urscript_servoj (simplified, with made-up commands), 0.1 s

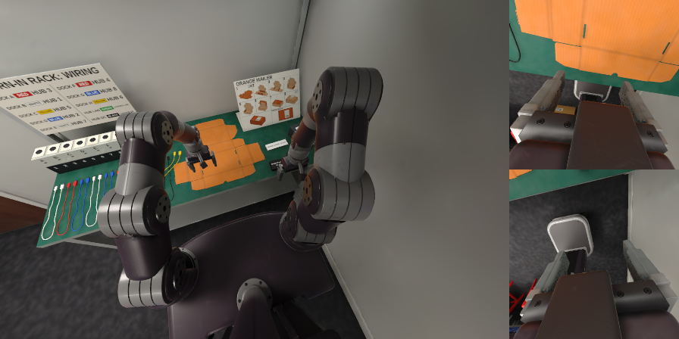R joints 22 3 41 119 0 17 -22, 299 -285 997, 0 0 -100, 0 -100 0, 94. L joints -15 44 19 83 0 34 15, 493 75 947, 0 0 -100, 0 -100 0, 94. Torso joints 797. Base. Camera 5 -21 1657, 48 -16 -86, -32 -95 0
right: servoj([0.3842, 0.0590, 0.7106, 2.0747, 0.0013, 0.2981, -0.3853])
right: rq_move(0)
left: servoj([-0.2570, 0.7666, 0.3311, 1.4517, -0.0009, 0.5926, 0.2576])
left: rq_move(0)
set_torso([0.797])
set_base([0.000, 0.000, 0.0000])

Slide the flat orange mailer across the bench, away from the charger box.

right: servoj([0.3581, 0.0832, 0.7084, 2.0461, 0.0012, 0.2966, -0.3592])
right: rq_move(16)
left: servoj([-0.2430, 0.7766, 0.3289, 1.4404, 0.0008, 0.5881, 0.2421])
left: rq_move(16)
set_base([0.000, 0.000, -0.0004])
